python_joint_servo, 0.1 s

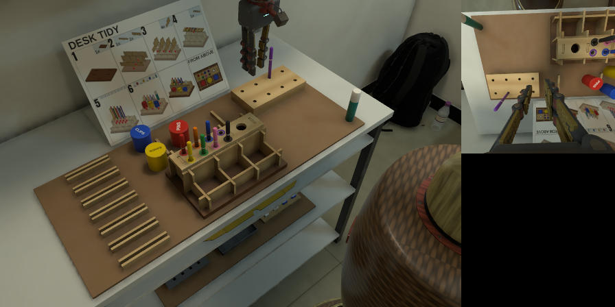R joints 27 25 31 81 1 41 -7, 592 -284 977, 3 0 -100, 37 93 1, 28. Torso joints 309. Base. Camera 182 521 1604, 35 -58 -74, -86 -51 -1
arm.servo_j([0.476, 0.441, 0.543, 1.406, 0.023, 0.721, -0.119])
arm.gripper.move(0.028)
torso.move(0.309)
base.move(0.000, 0.000, 0.000)

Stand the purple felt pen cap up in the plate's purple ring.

arm.servo_j([0.540, 0.522, 0.510, 1.314, 0.014, 0.757, -0.176])
